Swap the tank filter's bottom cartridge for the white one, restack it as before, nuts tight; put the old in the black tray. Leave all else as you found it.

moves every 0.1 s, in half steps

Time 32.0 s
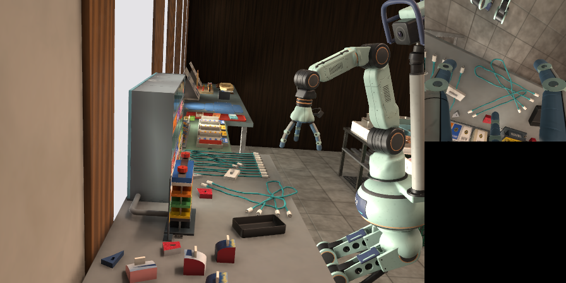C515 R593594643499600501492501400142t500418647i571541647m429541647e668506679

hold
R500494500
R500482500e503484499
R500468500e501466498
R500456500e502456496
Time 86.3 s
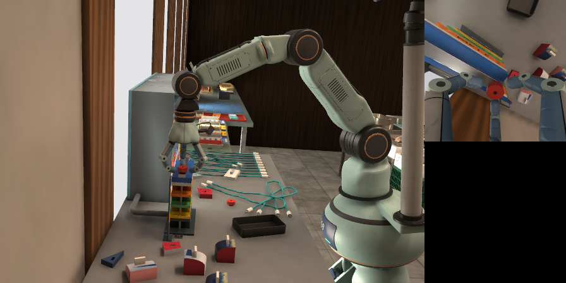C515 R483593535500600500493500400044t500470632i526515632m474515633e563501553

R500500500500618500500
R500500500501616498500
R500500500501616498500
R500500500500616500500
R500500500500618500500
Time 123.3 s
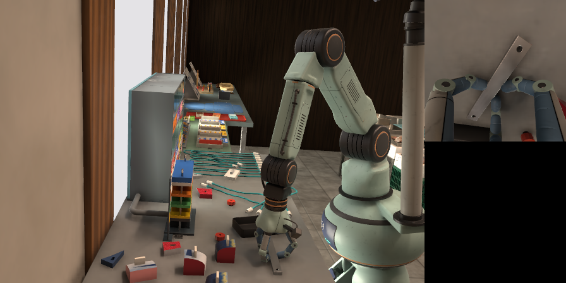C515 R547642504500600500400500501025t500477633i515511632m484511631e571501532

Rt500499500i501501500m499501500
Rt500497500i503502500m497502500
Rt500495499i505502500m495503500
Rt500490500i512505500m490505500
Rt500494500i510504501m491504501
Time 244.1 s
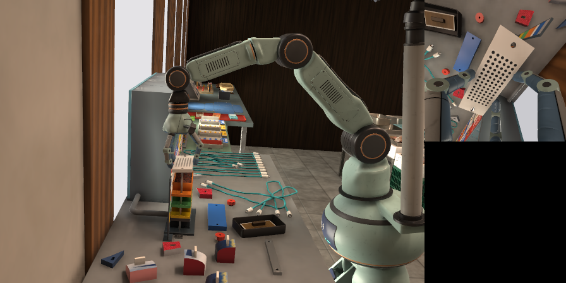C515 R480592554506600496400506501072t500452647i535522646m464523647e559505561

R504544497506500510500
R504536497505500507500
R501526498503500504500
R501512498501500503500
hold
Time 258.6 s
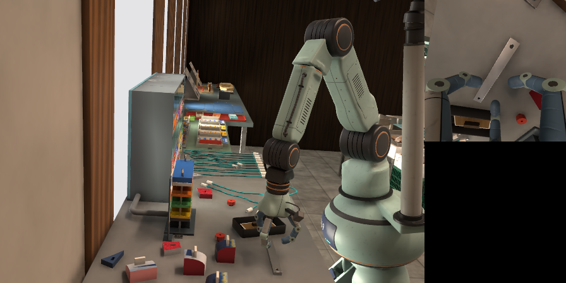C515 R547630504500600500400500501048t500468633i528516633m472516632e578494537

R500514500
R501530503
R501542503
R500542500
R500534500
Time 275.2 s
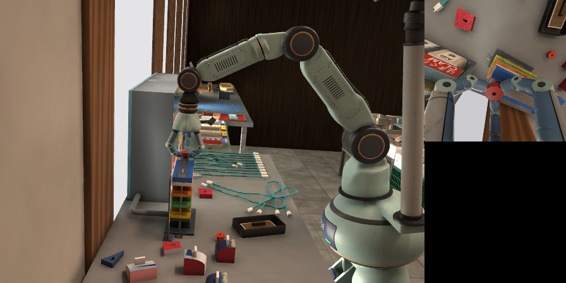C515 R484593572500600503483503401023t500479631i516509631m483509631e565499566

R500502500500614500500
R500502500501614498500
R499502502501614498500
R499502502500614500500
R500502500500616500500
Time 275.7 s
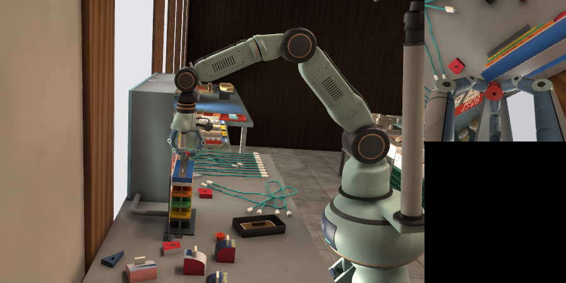C515 R484593572502600502405503468023t500479631i516508631m483509631e563500566

R500502500501614498500
R502502501501614498500
R502502501500614500500
R500502500500612500500
R500502500500612500500
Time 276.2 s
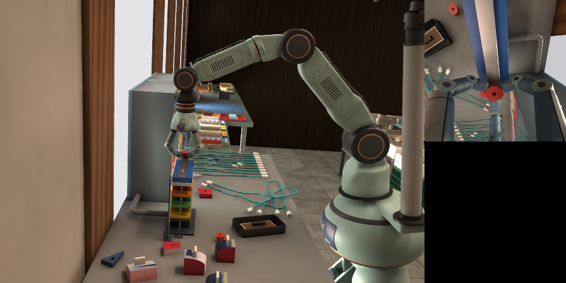C515 R484593572503600499427503568023t500479631i516509631m483509631e563501567

R500502500500614500500
R502502501500614500500
R502502501500614500500
R500502500500612500500
R501502498501612498500
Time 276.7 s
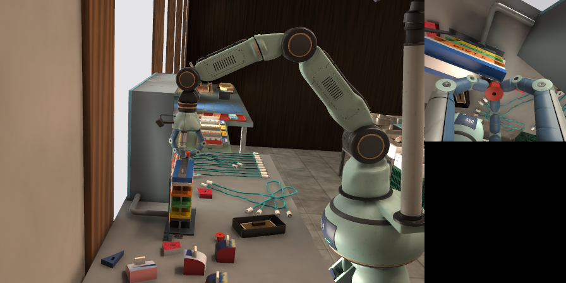C515 R484593572500600497525503597023t500479631i516508631m483509631e564499568

R501502498499614497500
R500502500500606500500t500508496i490495495m510492494
R500502500500566500500t500503499i496498499m504497499
R500502500500522500500t500499500i501500500m499500500
R498502499500504500500t500497500i502501500m498502500
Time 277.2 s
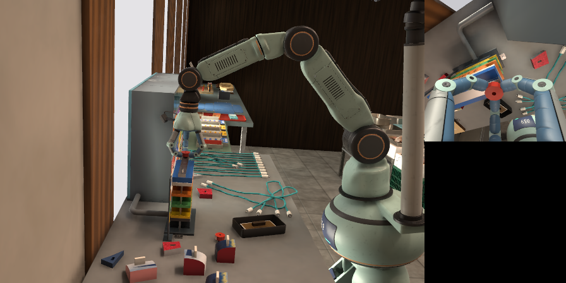C515 R484593572498600497583503556025t500478632i517509631m482509632e565499567

Rt500495500i504502500m496502500
Rt500491501i509506501m492505501
Rt500494501i509506501m492505501
Ri506504501m495503501
hold
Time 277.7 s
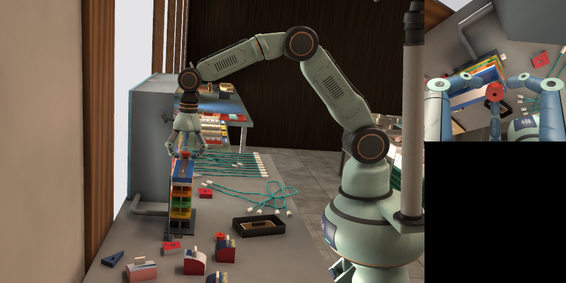C515 R484593572498600497583503556044t500470633i526515632m474515632e565499567

hold
R500496500
R500492500500492500500
R500494500502452501500
R500498500501410503500
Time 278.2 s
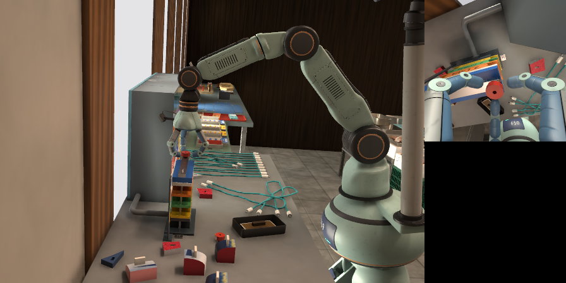C515 R484592572499600498567503575044t500469633i527515632m474515633e565498567

R498500499501390503500
R500500500503388504500
R500500500503388504500
R500500500501386503500
R500500500501386503500
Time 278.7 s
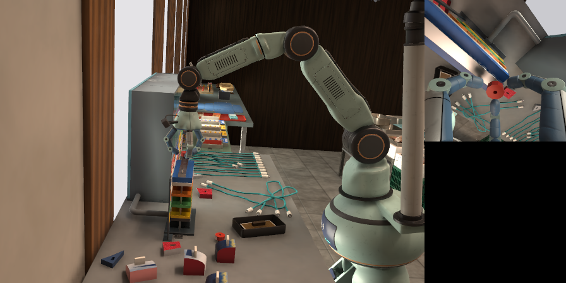C515 R484592572499600498467502594044t500469633i527515632m474515633e565499567

R500500500501386503500
R500500500501388503500
R500502500501386503500
R500500500501388503500
R500500500502386501500
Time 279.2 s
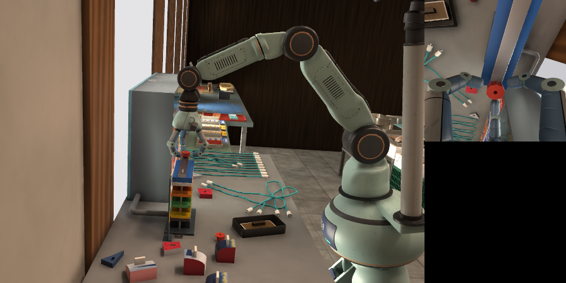C515 R484592572499600498401499516044t500469633i527515632m474515633e565499567

R500500500504386502500
R500500500501388503500
R501500498501386503500
R500500500502388501500
R500500500502388501500
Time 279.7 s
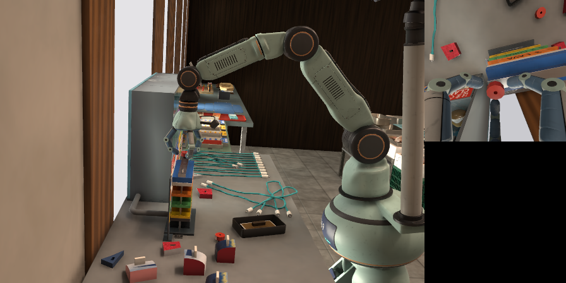C515 R484592572499600499439499421044t500469633i527515632m474515633e565499567

R500500500500386500500
R500500500500386500500
R500500500501386503500
R500500500501388503500
R501500498500386500500
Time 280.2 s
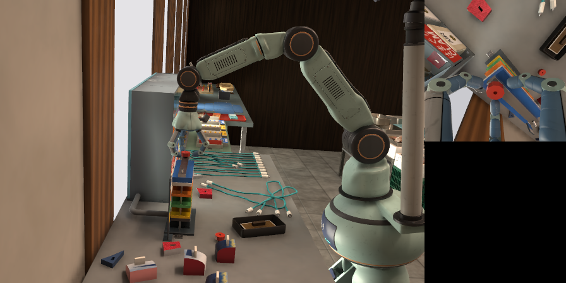C515 R484592572500600500541500409044t500469633i527515632m474515633e565499567

R500500500500388500500
R500500500502394501500t500504500i495498500m505497500
R500500500502434501500t500510500i490495500m511494500
R500500500500476500500t500513500i490494500
Rt500511500i491495500m506497500
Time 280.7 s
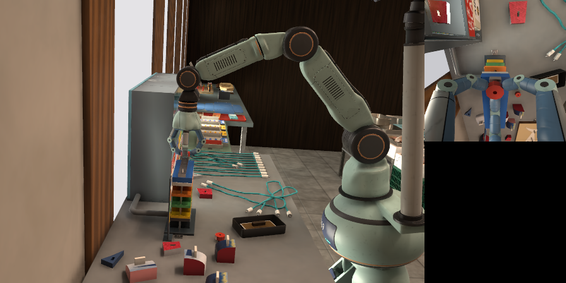C515 R484592572500600500586500450026t500479633i518510633m482511633e565499567

Rt500501498i497498497m504498497
Rt500504495i492495493m510494492
Rt500508492i487492488m515490487
Rt500506496i492495494m510494493
R500498500500508500500t500505497i492496495
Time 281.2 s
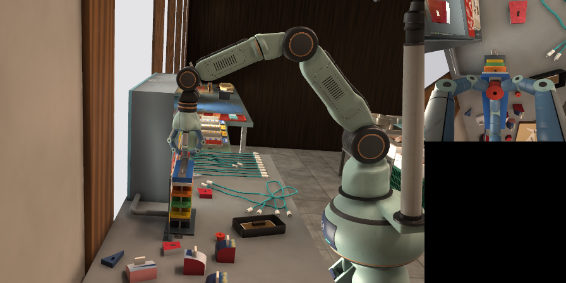C515 R484593572500600500586500449024t500479631i517509631m483510632e565499567

R500498500500548500500
R500498500500590500500m509494494
R500498500500610500500t500506497m509493494
R500498500501612498500t500507496i490496494m511492492
R500498500501614498500t500508495i488495493m512491491
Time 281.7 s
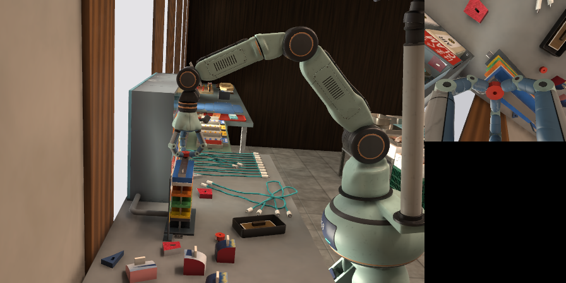C515 R484593572500600500515500401024t500479631i517509631m483510632e565499567

R500498500500612500500t500509495i488494492m513491490
R500498500500614500500
R499498502501614498500
R500498500501612498500
R502498501500614500500
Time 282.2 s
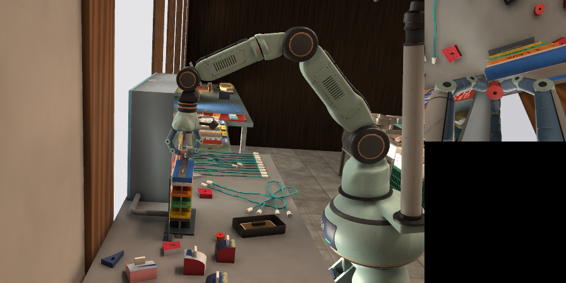C515 R484593572500600501420500440024t500479631i517509631m483510631e565499567

R502498501498612499500
R502498501498612499500
R502498501501614498500
R500498500501614498500i487495492m512490490
R500498500500614500500
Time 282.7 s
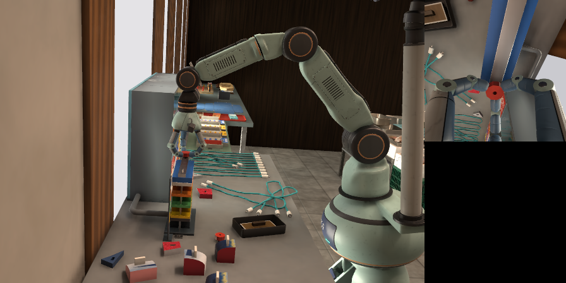C515 R484593572500600500409500542024t500479631i517509631m483510631e564499567

R502498501500614500500
R502498501500614500500
R501498498500612500500
R501498498500614500500
R500498500499614497500
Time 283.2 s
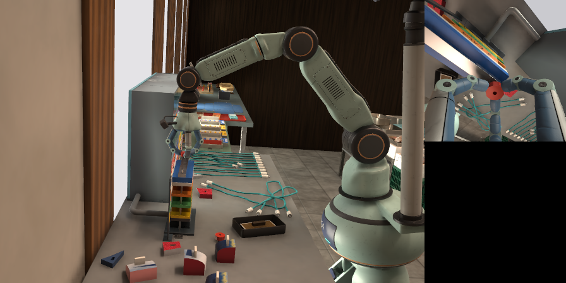C515 R484593572500600500494500600024t500479631i517510631m483510632e565499567

R500498500499612497500
R501498498500612500500
R501498498502614501500
R501498498501606498500t500507496i491496495m510492493
R501498498501566498500t500502499i497499499m504497498
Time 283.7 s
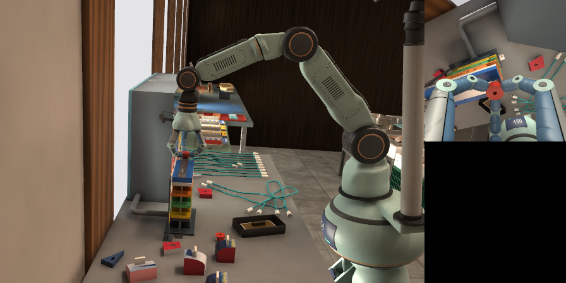C515 R484593572500600500581500559024t500479631i517510631m483510632e565499567

R500498500500522500500t500499500i501500500m499500500
Rt500497500i503502500m497502500
Rt500495500i504502500m495502500
Rt500491501i508505500m492504500
Rt500493501i506504501
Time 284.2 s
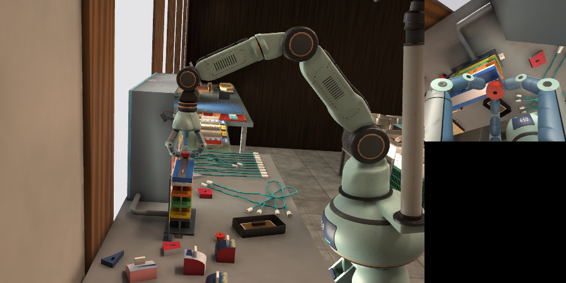C515 R484592572500600500583500556038t500472632i523513632m477513632e565499567

hold
hold
hold
R500500500500454500500t500501500
R500500500500406500500
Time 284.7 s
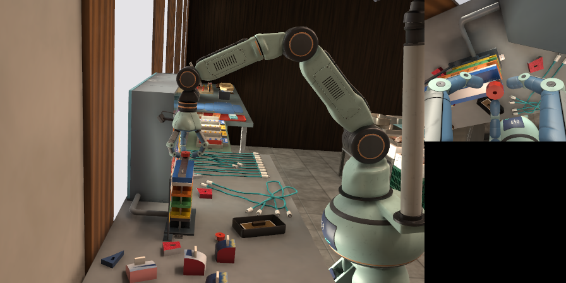C515 R484592572500600500567500574044t500470633i525515632m474515632e565499567

R500500500499388502500
R500500500499386502500
R500500500500386500500
R500500500500386500500
R500500500499388502500
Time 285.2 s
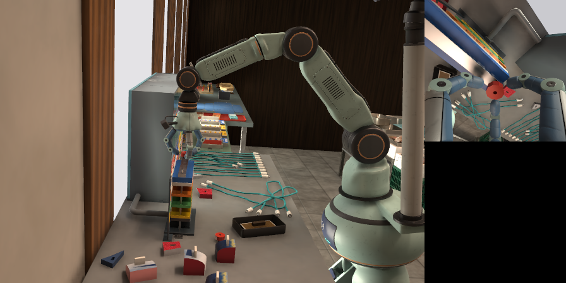C515 R484592572500600500467500594044t500470633i525515632m474515632e565499567

R500500500499388502500
R500500500500386500500
R500500500500386500500
R500500500500388500500
R500500500499388502500
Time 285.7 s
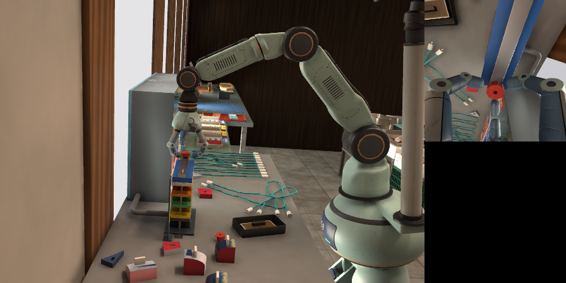C515 R484592572500600500401500516044t500470633i525515632m474515632e565499567

R500500500499388502500
R500500500500386500500
R500500500500386500500
R500500500500386500500
R500500500500388500500
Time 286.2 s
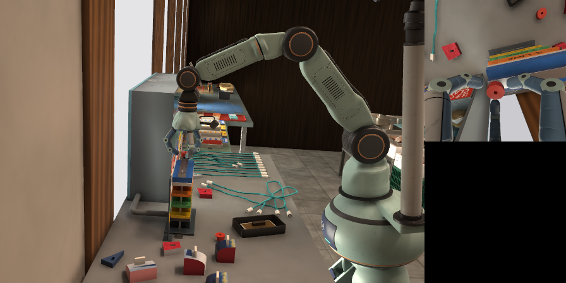C515 R484592572500600500439500421044t500470633i525515632m474515632e565499567

R500500500499388502500
R500500500499386502500
R500500500500388500500
R500500500500388500500
R500500500499386502500
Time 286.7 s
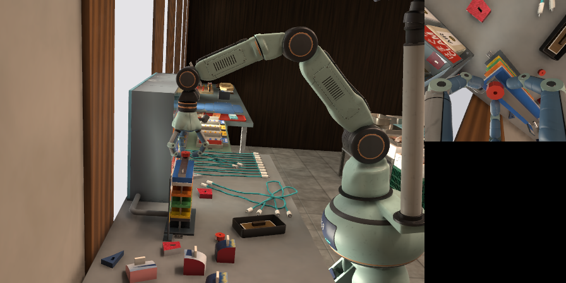C515 R484592572500600500541500409044t500470633i525515632m474515632e564499567

R500500500499386502500
R500500500499394502500t500507500i495497500m505497500
R500500500500434500500t500513500i490494500m510494500
Rt500512500i490494500m510494500
Rt500503500i496498500m505497500
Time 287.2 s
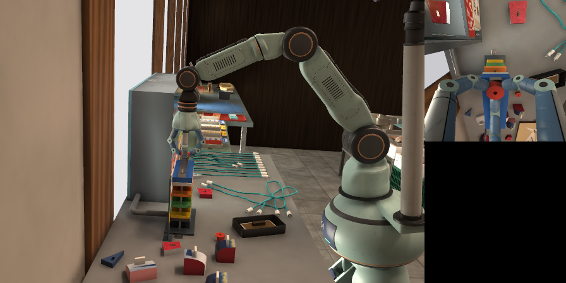C515 R484592572501600500586500449026t500480634i518511633m481511633e564499567

Rt500499497i498499497m502499497
Rt500504495i492495493m508496493
Rt500509493i487492490m513493490
Rm512493492
R500496500499508502500t500511495i486492491m513492492
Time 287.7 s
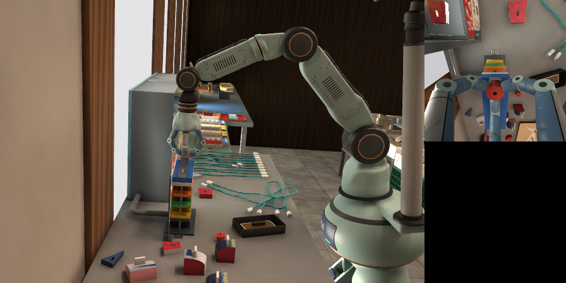C515 R484593572500600500586500448024t500479631i517510631m483510631e564499567

R500496500500546500500
R500498500500590500500
R500498500501608498500
R500498500501612498500
R500498500501614498500
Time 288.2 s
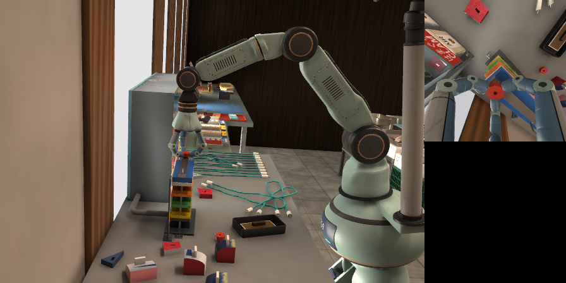C515 R484593572500600500515500401024t500480632i517510632m483510631e565499567

R500498500500614500500
R500498500500614500500
R500498500501612498500
R500498500501614498500
R500498500500614500500
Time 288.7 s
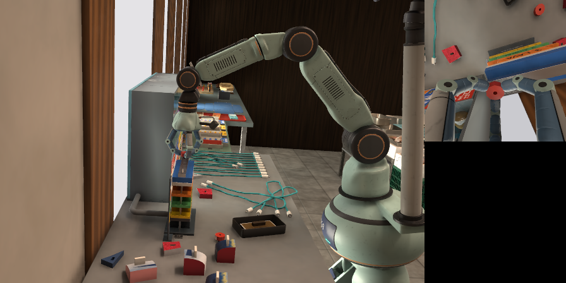C515 R484593572500600500420500440024t500480632i517510632m483510631e565499567

R500498500500614500500
R500498500500614500500
R500498500499614497500
R500498500499612497500
R500498500500612500500i486491490m512491491
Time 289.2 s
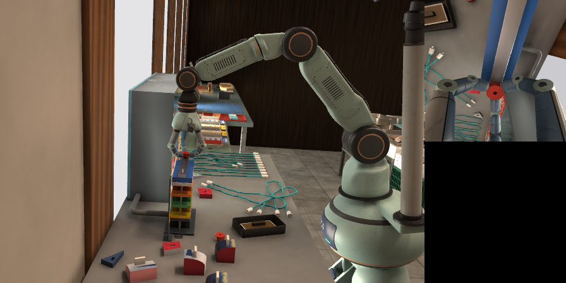C515 R484593572500600500409500541024t500480632i517510632m483510631e564499567

R500498500500614500500
R500498500501614498500
R500498500501612498500
R502498501500612500500
R502498501500614500500
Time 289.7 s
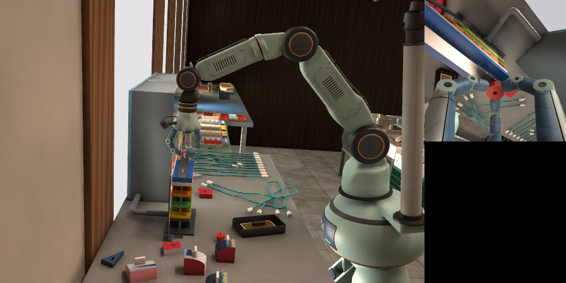C515 R484593572500600500493500600024t500480632i517510632m483510631e565499567

R500498500501614498500
R500500500501614498500
R500498500500612500500
R500498500500606500500t500508496i489493493m510493494
R500498500501566498500t500503499i496497498m503497498
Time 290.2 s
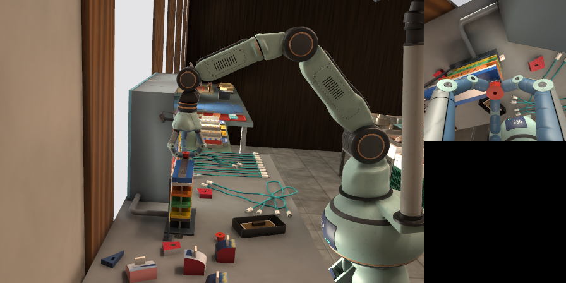C515 R484593572500600500581500559024t500480632i517510632m482510632e565499567

Rt500499500i501500500m499500500
Rt500497500i503502500m497502500
R501500498500500500500t500495500i504503500m496502500
Rt500490501i508505500m492505500
Rt500493500m494504500
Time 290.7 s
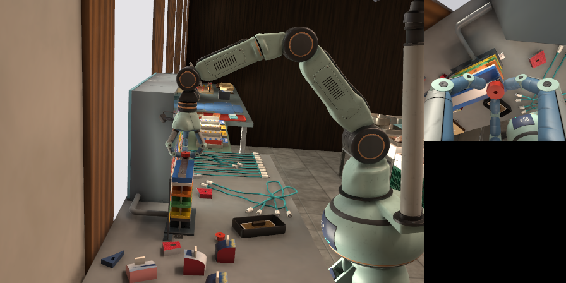C515 R484593572500600500583500556039t500472633i523513632m476514632e565499567

hold
Ri502501500m499501500
hold
hold
R500500500499452502500
R499500502499404502500
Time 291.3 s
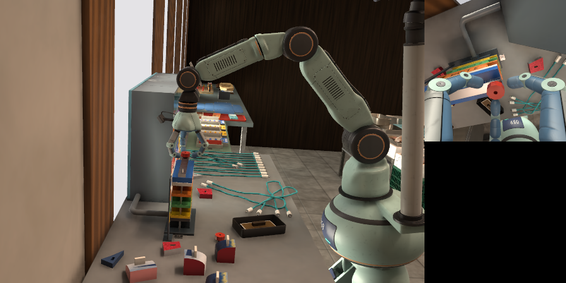C515 R484593572500600500567500575044t500469633i526515632m474515632e565499567

R502500501500390500500
R500500500500388500500
R500500500499386502500
R500500500499386502500
R500500500500388500500
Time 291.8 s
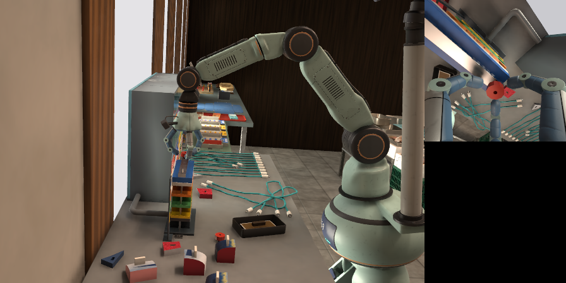C515 R484593572500600500466500594044t500469633i526515632m474515632e565499567

R500500500500388500500
R500500500500388500500
R500500500499386502500
R500500500499386502500
R500500500500388500500
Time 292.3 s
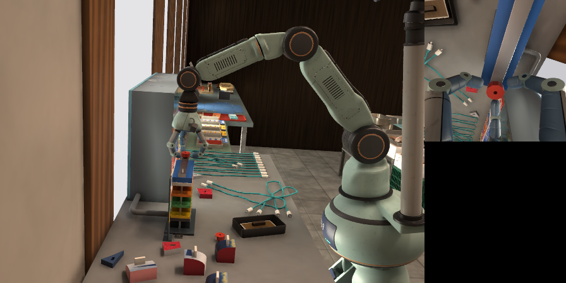C515 R484593572500600500401500516044t500469633i526515632m474515632e565499567

R500500500500388500500
R500500500500386500500
R500500500500386500500
R500500500499386502500
R500500500499388502500
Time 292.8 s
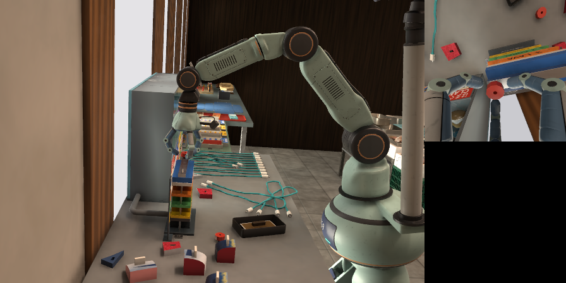C515 R484593572500600500439500420044t500469633i526515632m474515632e565499567

R500500500500386500500
R500500500500388500500
R500500500499386502500
R500500500499386502500
R500500500500388500500
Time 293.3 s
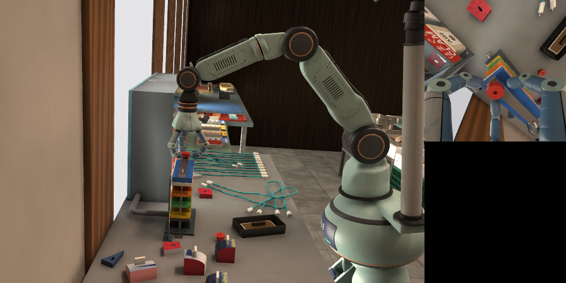C515 R484593572500600500541500409044t500469633i526515632m474515632e565499567

R500500500500388500500
R500500500499394502500t500504500i495497500m504497500
R500500500499434502500t500510500i490494500m510494500
R500500500500478500500t500513500i490494500
Rt500511500i491495500m509495500
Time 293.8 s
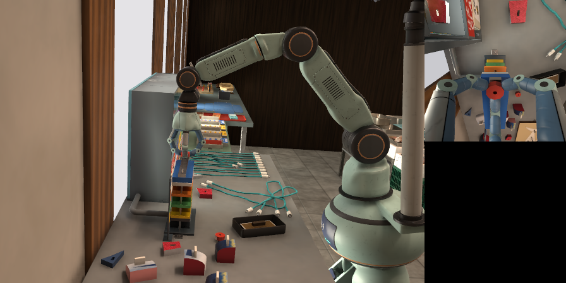C515 R484593572500600500586500449026t500479633i519510633m482511633e564499567

Rt500500498i497499498m502499498
Rt500503495i492495493m508495493
Rt500508493i486492489m513492489
Rt500509494
R500498500500508500500t500508495m512493492
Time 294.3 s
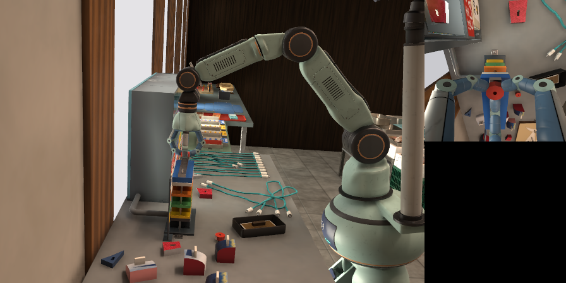C515 R484593572500600500586500448024t500479631i517510631m483510631e564499567

R500498500500548500500
R500498500500590500500
R500498500500608500500
R500498500501612498500
R500498500501612498500
